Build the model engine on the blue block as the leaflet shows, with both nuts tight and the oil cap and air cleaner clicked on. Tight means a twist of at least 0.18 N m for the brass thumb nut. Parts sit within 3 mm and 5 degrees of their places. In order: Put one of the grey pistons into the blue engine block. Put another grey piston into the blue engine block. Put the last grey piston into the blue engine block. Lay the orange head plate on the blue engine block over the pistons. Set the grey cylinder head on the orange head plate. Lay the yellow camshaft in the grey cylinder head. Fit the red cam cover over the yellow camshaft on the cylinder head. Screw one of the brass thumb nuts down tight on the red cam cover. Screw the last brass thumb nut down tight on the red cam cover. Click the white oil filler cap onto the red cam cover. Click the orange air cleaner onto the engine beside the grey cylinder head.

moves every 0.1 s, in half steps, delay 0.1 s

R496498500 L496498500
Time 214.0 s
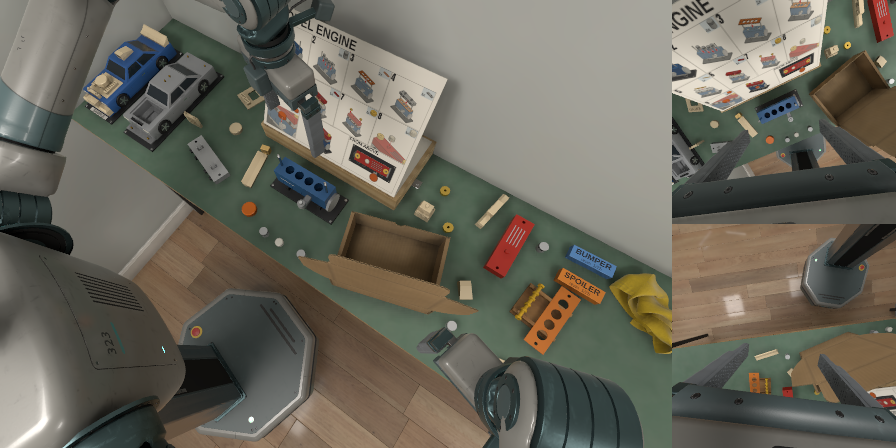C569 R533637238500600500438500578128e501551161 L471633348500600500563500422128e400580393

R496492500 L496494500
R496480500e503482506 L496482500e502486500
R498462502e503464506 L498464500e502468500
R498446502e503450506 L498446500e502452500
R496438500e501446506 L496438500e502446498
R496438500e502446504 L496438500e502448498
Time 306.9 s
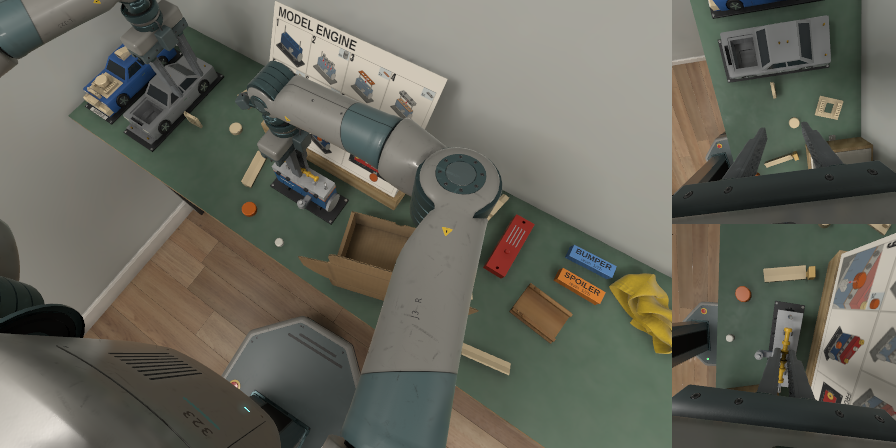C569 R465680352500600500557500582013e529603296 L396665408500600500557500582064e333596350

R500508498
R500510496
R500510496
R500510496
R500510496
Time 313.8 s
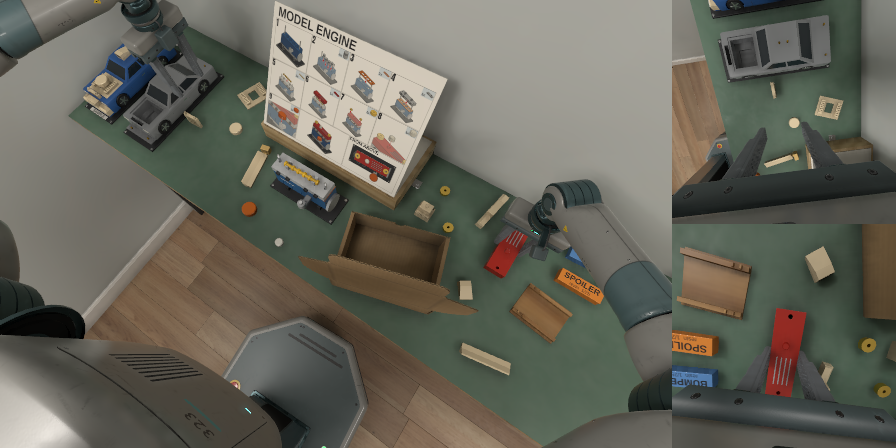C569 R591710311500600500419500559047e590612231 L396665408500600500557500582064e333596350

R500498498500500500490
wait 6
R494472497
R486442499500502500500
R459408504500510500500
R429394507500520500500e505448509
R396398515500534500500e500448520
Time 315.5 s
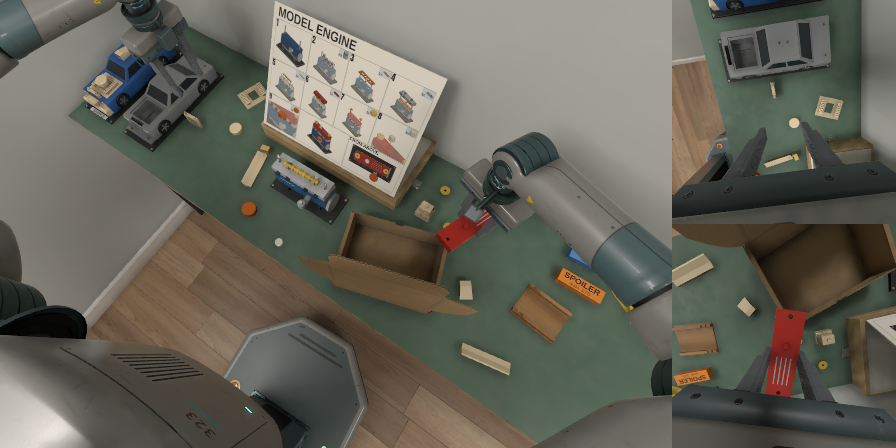C569 R558683318501600500450500586047e589599237 L396665408500600500557500582064e333596350

R353464557500574502500
R353466561500576500500e432488614
R355470566500576500500
R355470566502574500500
R355472564502572502500
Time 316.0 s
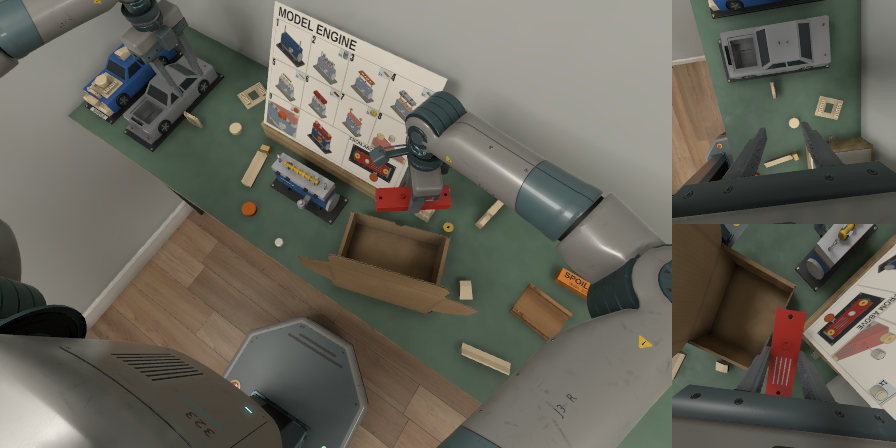C569 R526676331501600499504501600047e577596260 L396665408500600500557500582064e333596350

R353472561502568502500
R351474557502562500500
R350476553502554500500
R348478549502540500500
R351484545502528500500
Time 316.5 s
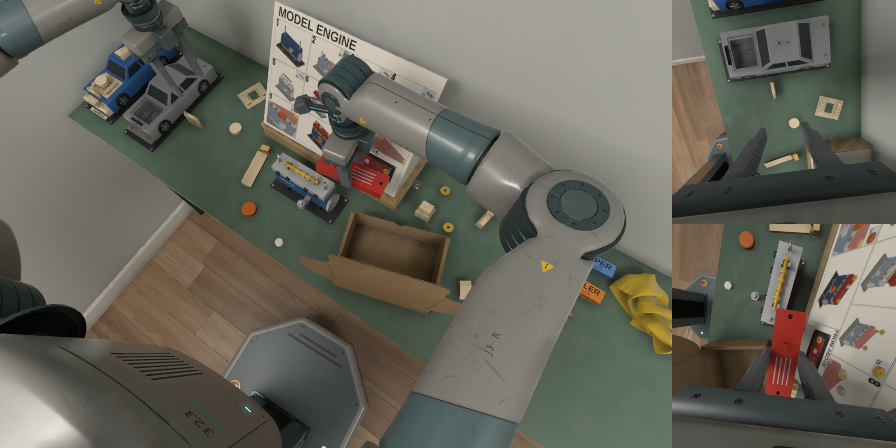C569 R493670345501600500550500587047e555595282 L396665408500600500557500582064e333596350

R366494536
R388506529502506500500
R424518516
R455526507
R480520502
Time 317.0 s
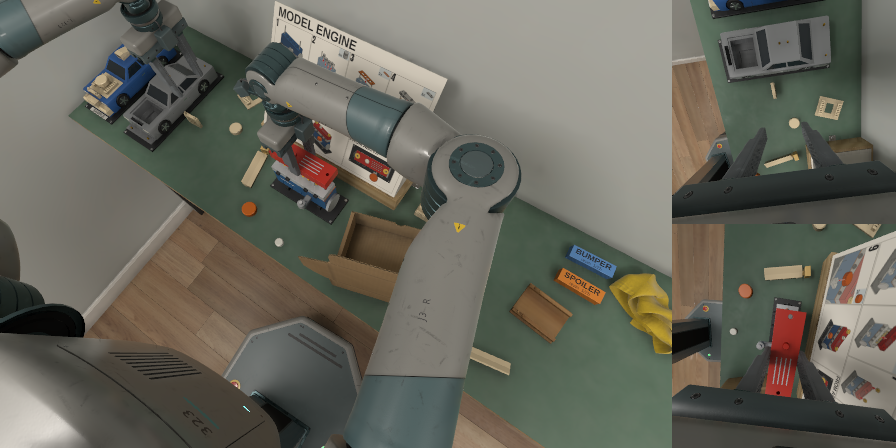C569 R467671352501600500557500582047e532596295 L395665408500600500557500582064e333596350

hold
R498500498
hold
hold
hold
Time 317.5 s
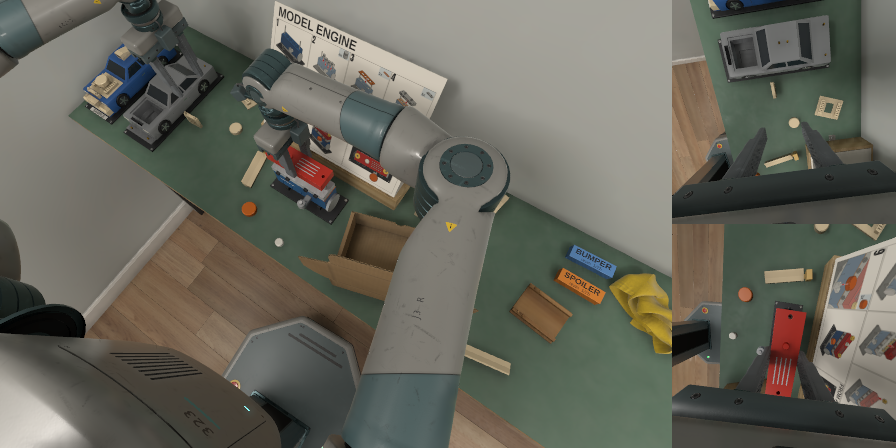C569 R466674352500600500557500582047e530598296 L396665408500600500557500582064e333596350

hold
R504496496
hold
hold
R500498496
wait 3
R500500498
R498504498
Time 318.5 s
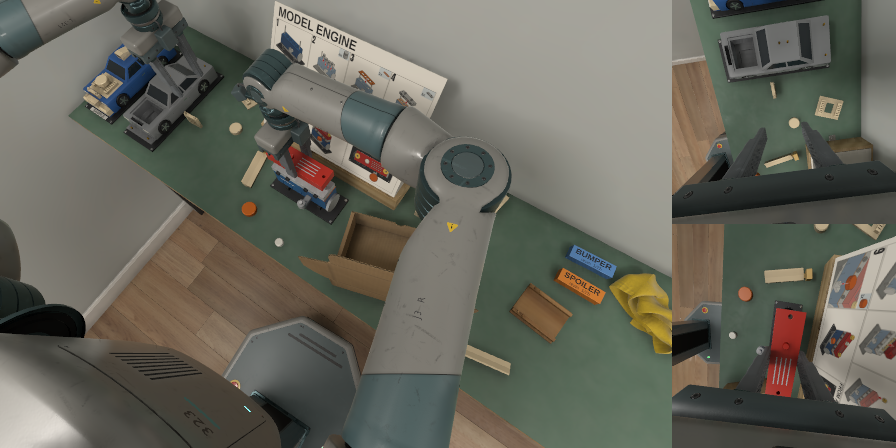C569 R466674352500600500557500582047e530598296 L396665408500600500557500582064e333596350

R498508498
R500508496
R500510496
R502510496
R500510496
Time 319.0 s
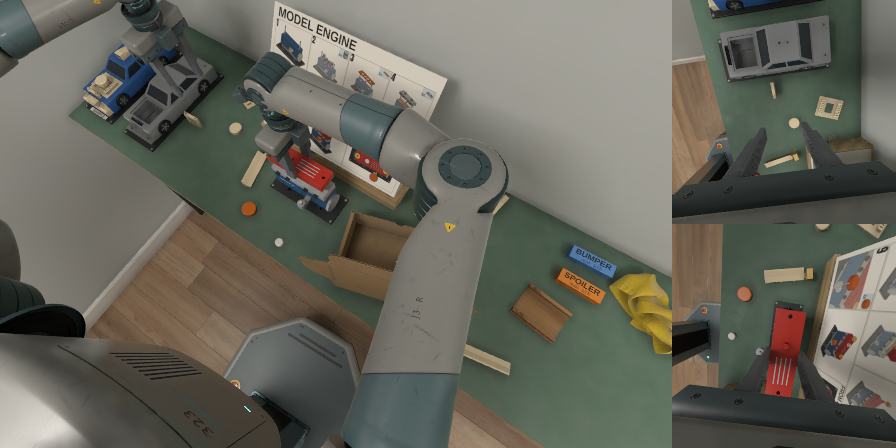C569 R466675352500600500557500582047e530599296 L396665408500600500557500582064e333596350

R500510496
R500510496
R500510496
R502510498
R502510498
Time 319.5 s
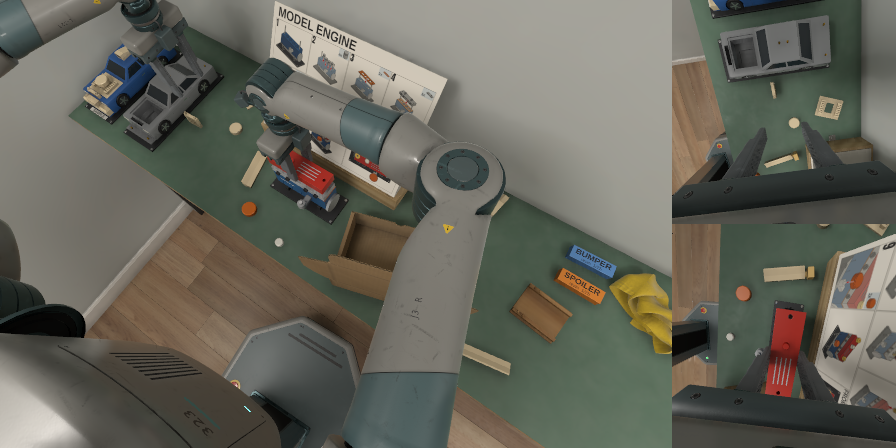C569 R466678352500600500557500582047e530601296 L396665408500600500557500582064e333596350

R500510498
R500510496
R500510496
R500510496
R500510498
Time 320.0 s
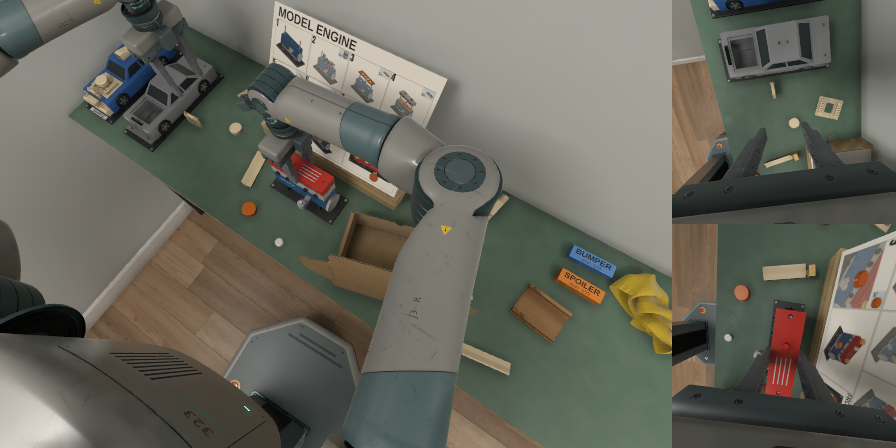C569 R466681352500600500557500582047e529602296 L396665408500600500557500582064e333596350

R500508498
hold
hold
R502500496500500500517
hold
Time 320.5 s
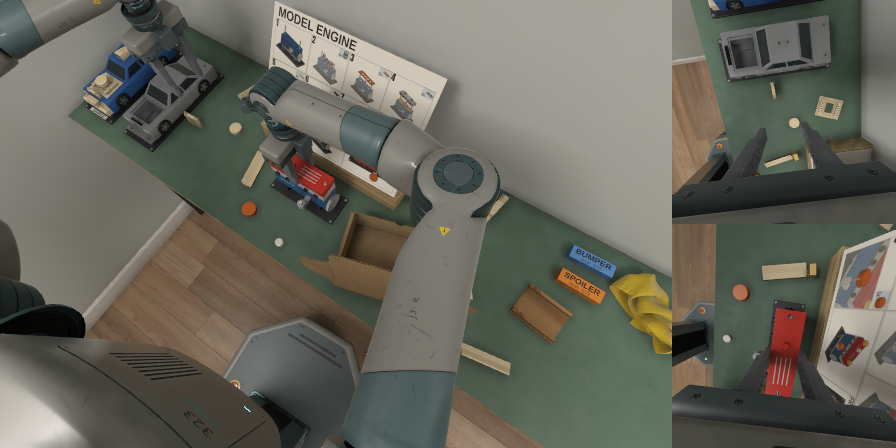C569 R466683352500600500557500582047e529603296 L396665408500600500557500582064e333596350

hold
hold
hold
hold
R509476491
R526458483
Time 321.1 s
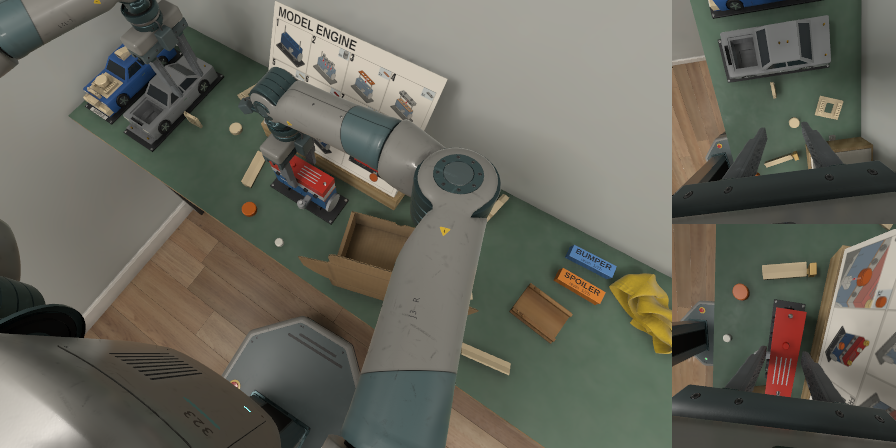C569 R466683352500600500557500582064e529604296 L396665408500600500557500582064e333596350

R560446466500490500500
R594450449500478500480
R623460436500462500500
R638474432500452502500
R645486434498444500500e615482419
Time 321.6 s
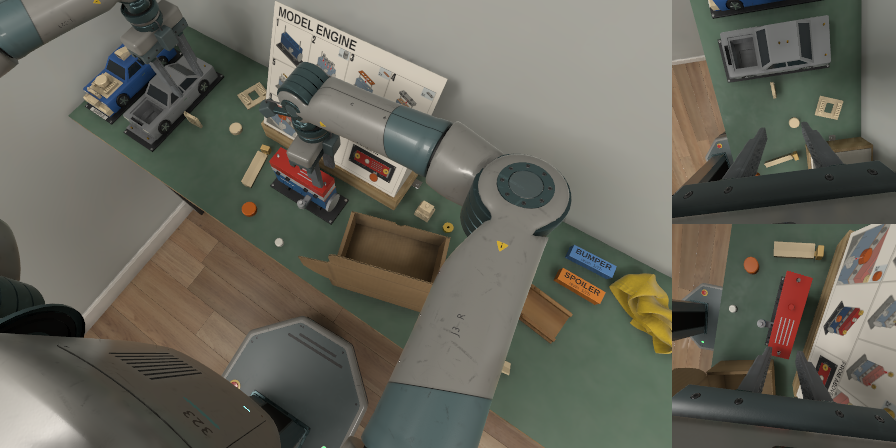C569 R483673344500600501544499590044e545598289 L396665408500600500557500582064e333596350

R647496439498438500500e605488414
R648504449498432500500 Le508498505
R651508457498430500500
R655516474498428500500
R656516492500430500500e555504433
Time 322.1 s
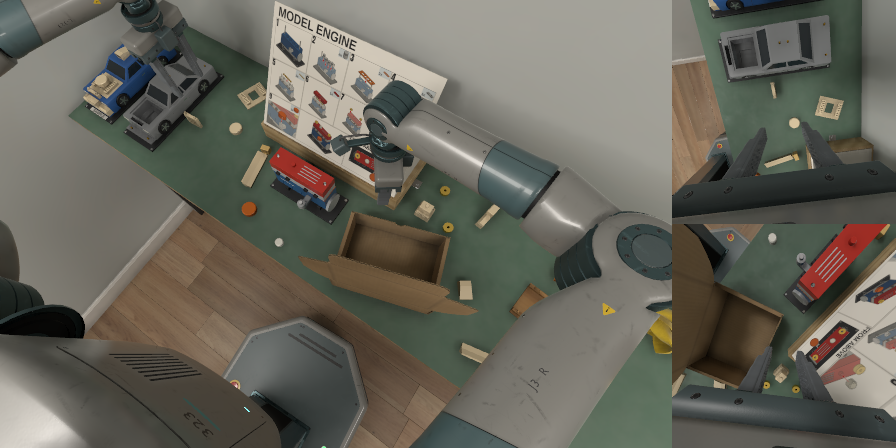C569 R516674333500600500497500600044e569596269 L396665408500600500557500582064e333595350

R653522520500432500500e532502459
R645530541500436498500e512512483
R628542563500442498500
R611558572500450498500
R584574565502462498500
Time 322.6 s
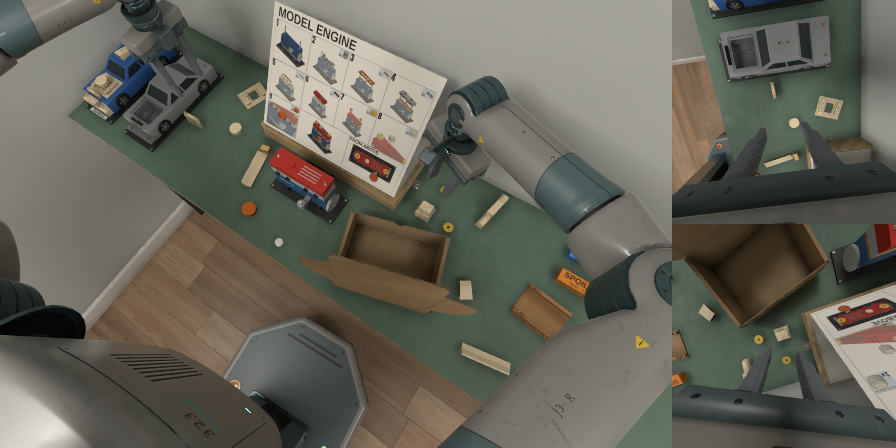C569 R548680340499600499450500587044e576598260 L396665408500600500557500582064e333595350

R557584548502474498500
R531576527
R513560513
R502534504
hold
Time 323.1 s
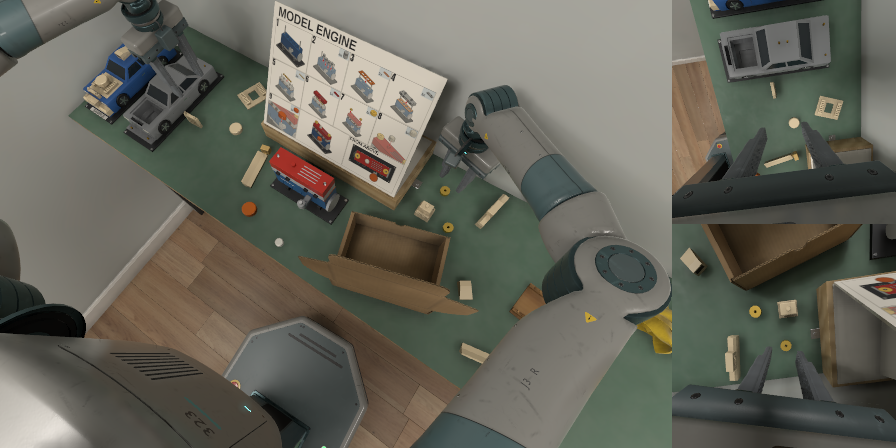C569 R558696349499600499438500578044e570608266 L396665408500600500557500582064e332595350

hold
hold
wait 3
R498500498
hold
hold
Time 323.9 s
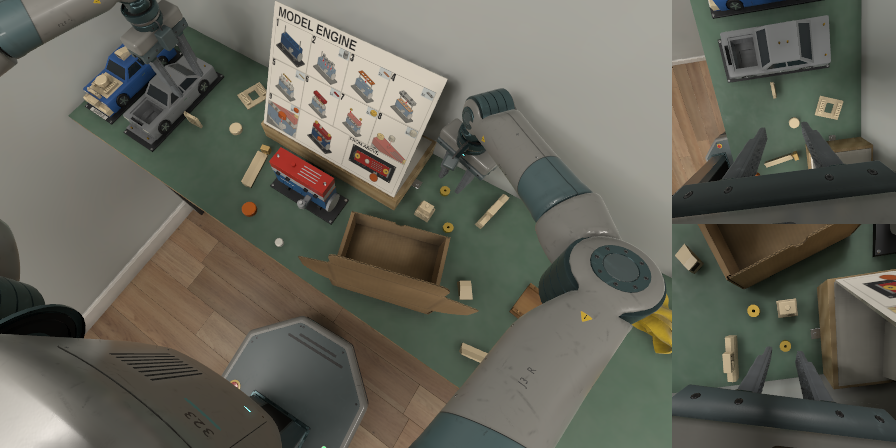C569 R557697349500600500438500578044e570609267 L396665408500600500557500582064e332595350

hold
R498520498
R496542498
R496560498
R498562498
R498552498
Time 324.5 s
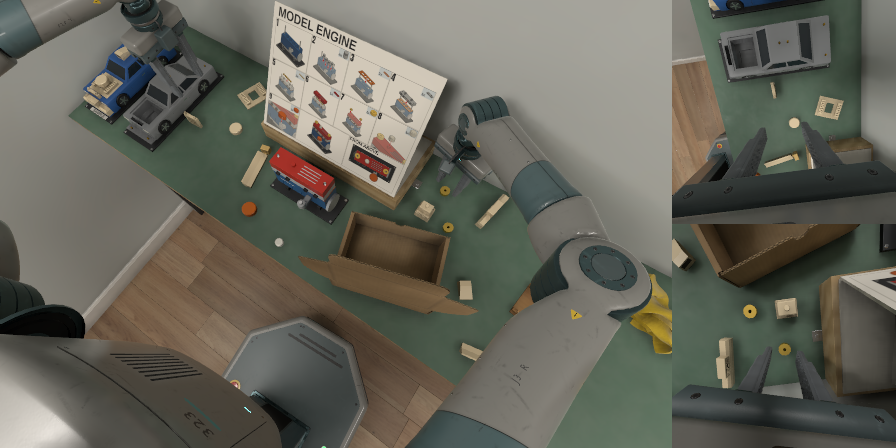C569 R557703349500600500438500578044e568612268 L396665408500600500557500582064e332595350

R500536498
R500518496
hold
R500500498
hold
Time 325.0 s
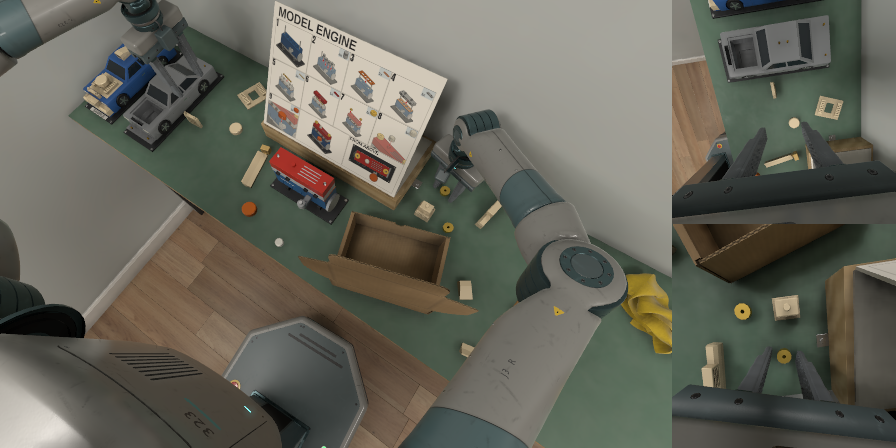C569 R557711349500600500438500578044e566617268 L396665408500600500557500582064e332595350

R500498498500500500460
R500498496500500500460
R500498496500500500467
hold
hold
hold
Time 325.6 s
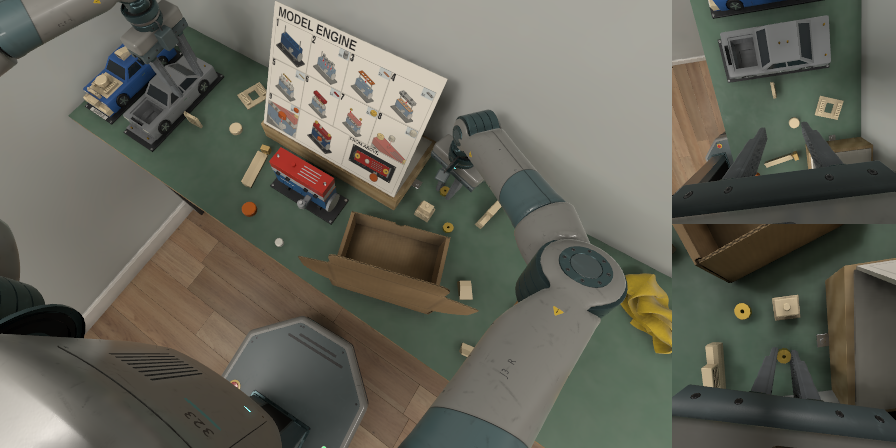C569 R557712349500600500438500578023e566617268 L396665408500600500557500582064e332595350

R499470492
R496442483
R482408464500498500500
R462392442500494500500
R433388431500482500500
R404396432500468502500
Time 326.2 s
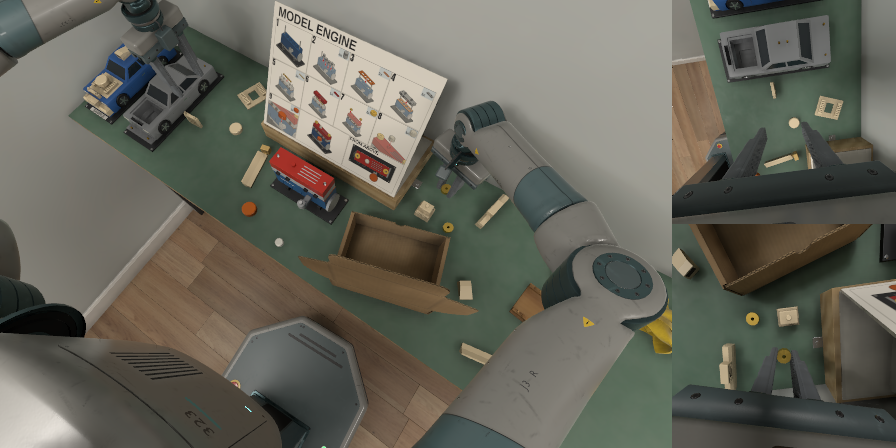C569 R554699345501600500437500578023e573609263 L396665408500600500557500582064e332595350

R376414451498452502500
R358430475498442502500e474460540
R347444502496434502500
R343452520498430500500
R342460532498428500500
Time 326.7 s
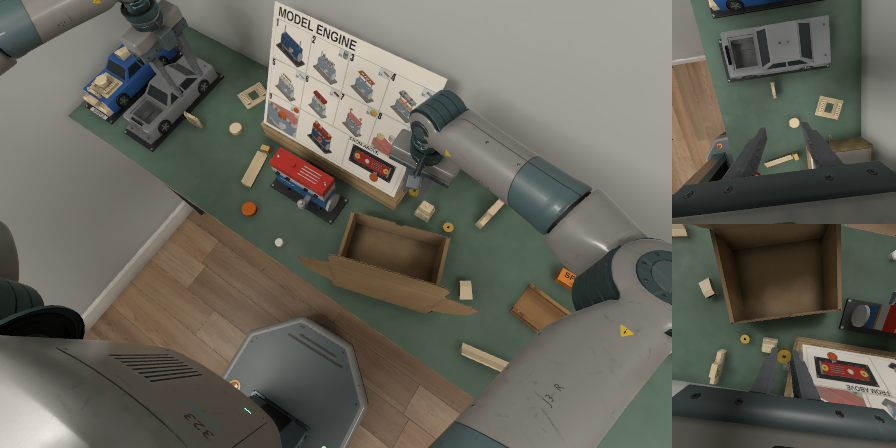C569 R528680336500600501414500551023e573598265 L396665408500600500557500582064e333595350

R343464538500428500500
R345468544500430502500
R346472549502434502500
R348474553502440502500
R349474557502450500500
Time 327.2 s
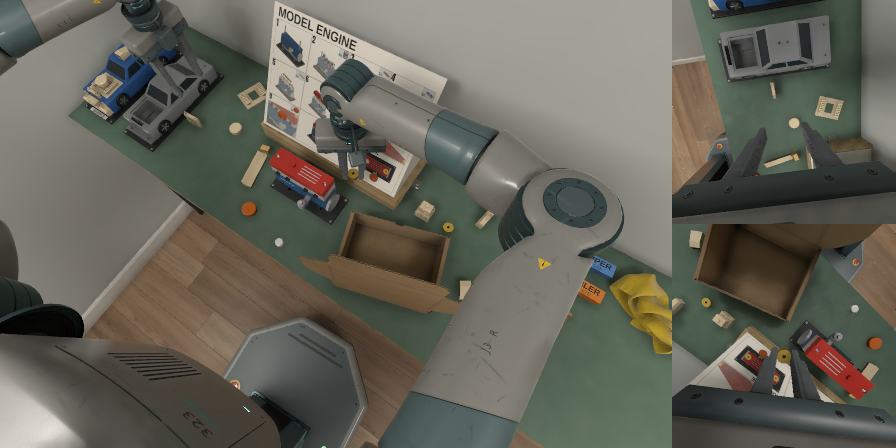C569 R493673345500600499400500500023e552595284 L396665408500600500557500582064e333595350

R351476557502466500500
R356480556502482500500
R370496551502492500500
R393510543
R431526527
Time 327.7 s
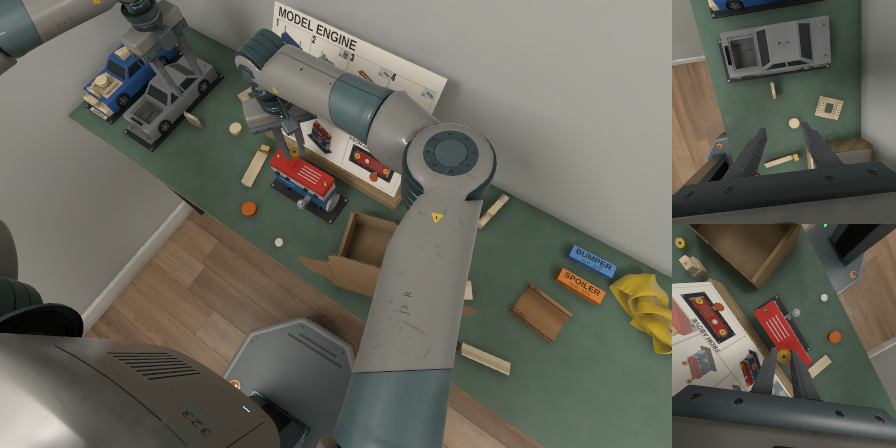C569 R461669358501600499403500475023e522594299 L395665408500600500557500582064e333595350

R464534514
R488526503
hold
hold
hold
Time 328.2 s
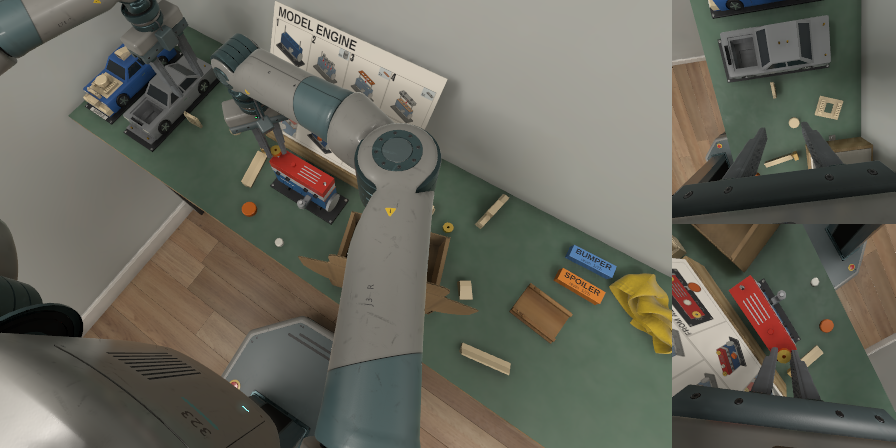C569 R452675362500600500403500475023e511598302 L396665408500600500557500582064e333595350

hold
R500500498
R502506498
R502510498
R500512496
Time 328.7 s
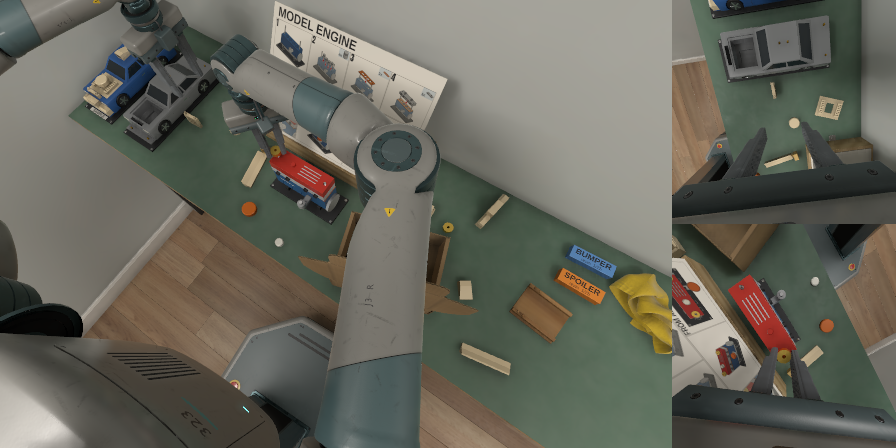C569 R451675363500600500403500475023e511598302 L396665408500600500557500582064e333595350

R500508496
hold
hold
R500500498500548502500
R500500498500596502500
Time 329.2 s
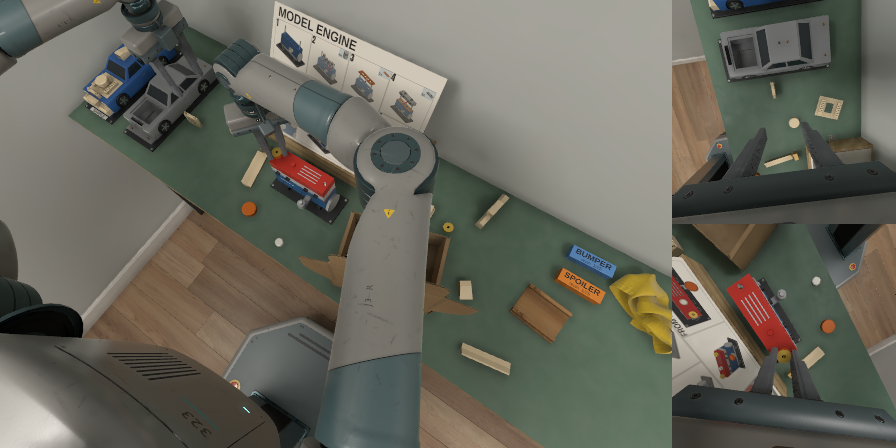C569 R452677362501600500403500475023e511599302 L396665408500600500557500582064e333595350

R500498498500630500500
R500498498502638500500
R500498498502640500500
R500498498502640500500
R500498498500640500500
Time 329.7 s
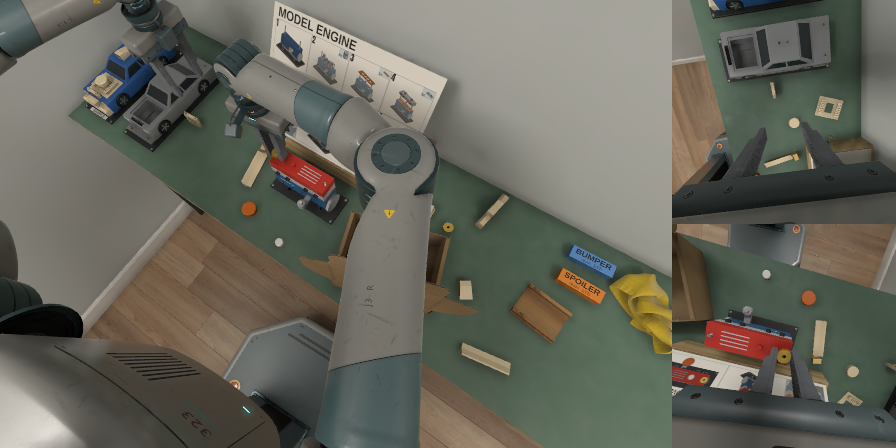C569 R452677362500600500418500558023e511599302 L396665408500600500557500582064e333595350

R500498498500640500500
R500498498500640500500
R500498498500640500500
R500498498500640500500
R500498498500640500500
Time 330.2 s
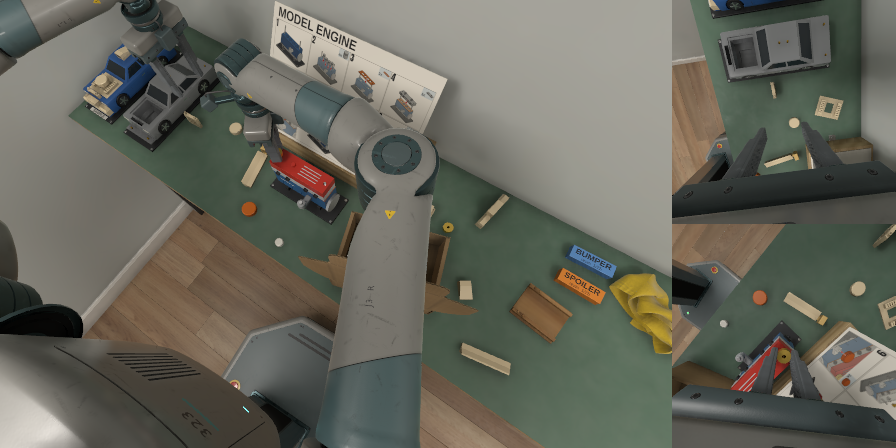C569 R452677362500600500511500599023e511600302 L396665408500600500557500582064e333595350

R500498498500640500500
R500498498500640500500
R500498498500640500500
R500498498500640500500
R500498498500640500500
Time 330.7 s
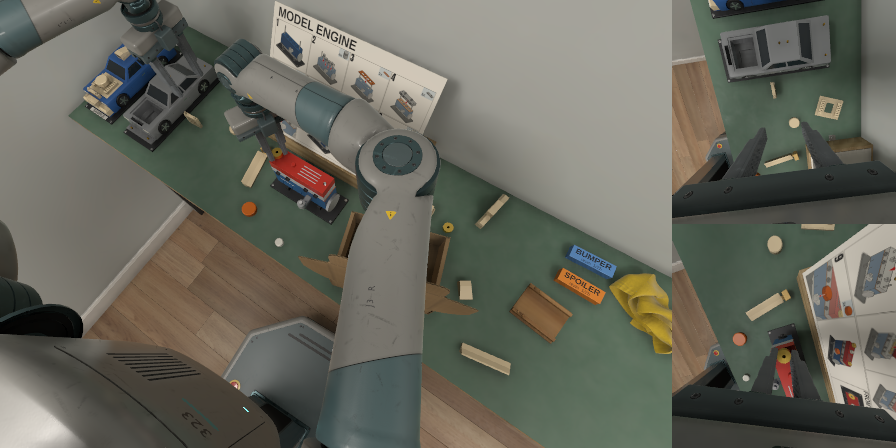C569 R452677362500600500592500539023e511600302 L396665408500600500557500582064e333595350

R500498498500640500500
R500498498500640500500
R500498498500640500500
R500498498500640500500
R500498498500640500500
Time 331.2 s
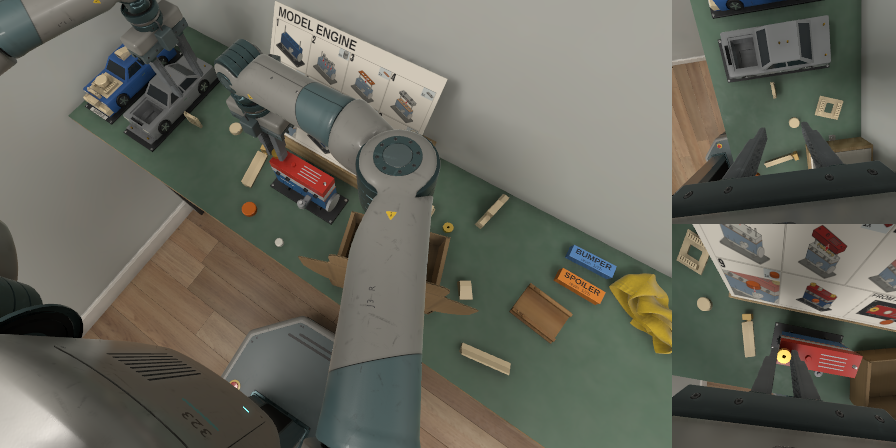C569 R452677362500600500578500438023e511600302 L396665408500600500557500582064e333595350

R500498498500640500500
R500498498500640500500
R500498498500634500500e494498501
R500498498500564500500
R500498498500472500511
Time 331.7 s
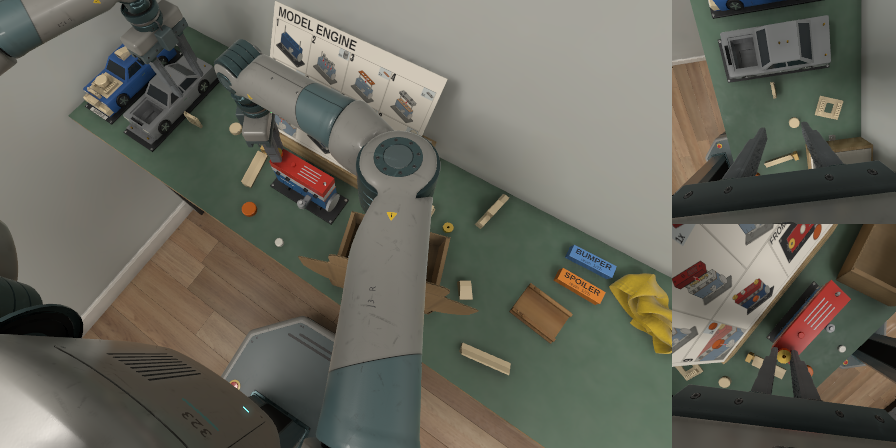C569 R452677362500600500484500401023e511601302 L396665408500600500557500582064e333595350

R500498498500400500500
R500500498500368500500
R500498496500360500500
R500498496500360500500
R500496496500360500500
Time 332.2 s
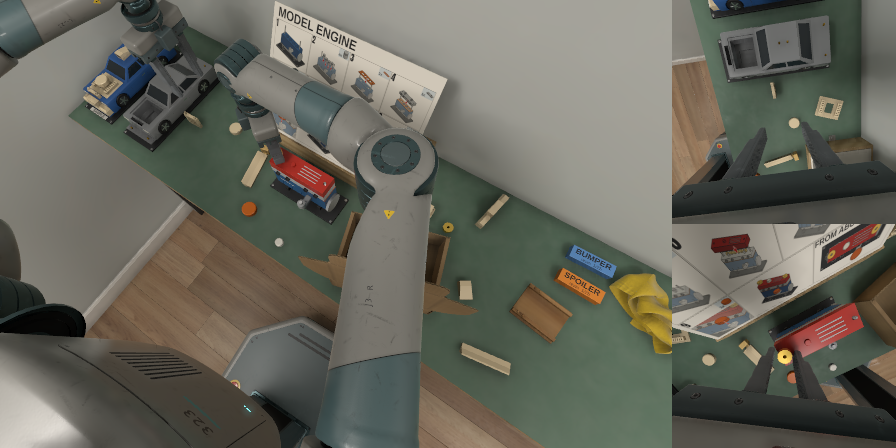C569 R451677363500600500541500409034e511600302 L396665409500600500557500582064e333596350

R500498496500360500500
R500498496502360500500
R500498496502360500500
R502498496500360500500
R502498496500360500500
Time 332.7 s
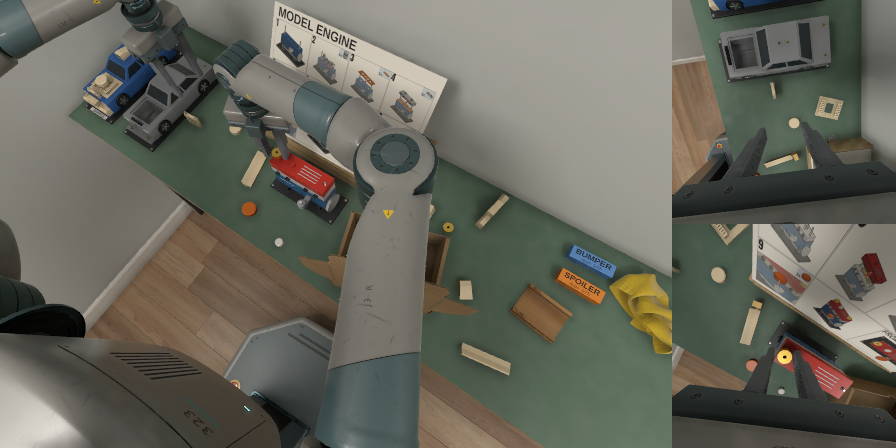C569 R451677363500600500600500491034e511599302 L396665408500600500557500582064e333596350

R500498496500360502500
R500498498500360502500
R500498498500360500500
R500498496500360500500
R500496496500360500500
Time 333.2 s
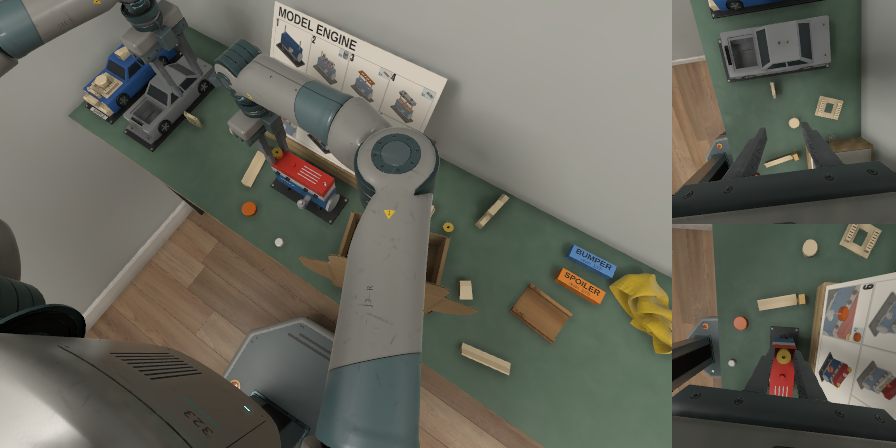C569 R451677363500600500556500583034e511599302 L396665408500600500557500582064e333596350

R500496496500360500500
R500498496500360500500
R500498496500360500500
R500498496500360500500
R502498498500360500500
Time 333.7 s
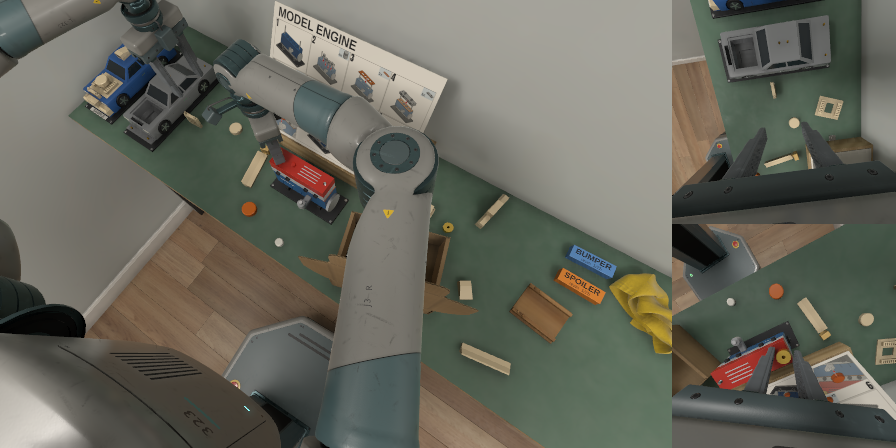C569 R451677363500600500454500589034e511599302 L396665408500600500557500582064e333596350

R502498498500360500500
R502498496500360500500
R500498496500362500500
R500498496500420500500
R500498496500510500500
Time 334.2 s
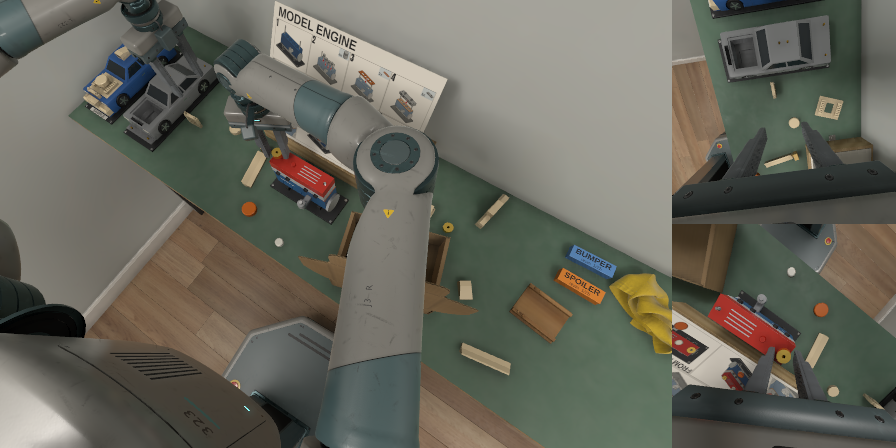C569 R451677363500600500400500503034e511599302 L396665408500600500557500582064e333596350

R500498496500588500483
R500498496500628500500
R500498496500638500500
R500498496500640500500
R500498498500640500500
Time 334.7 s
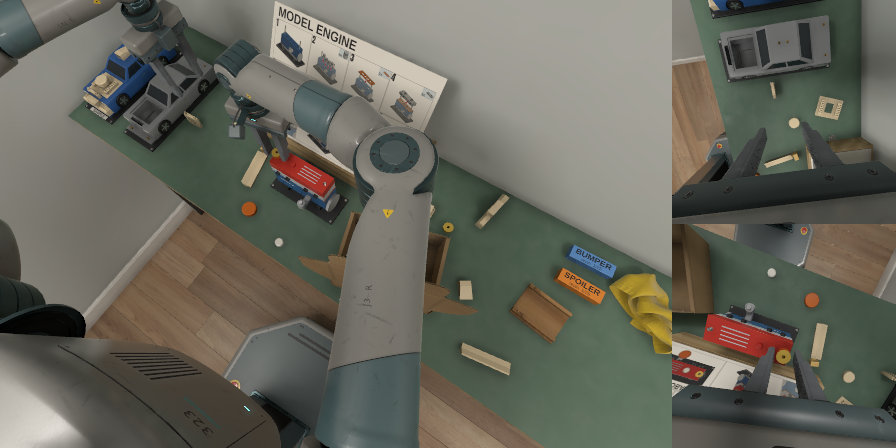C569 R451677363500600500414500550034e511599302 L396665408500600500557500582064e333596350

R500498498500640500500
R500498498502640500500
R500498498502640500500
R500498498502640500500
R500498498500640500490
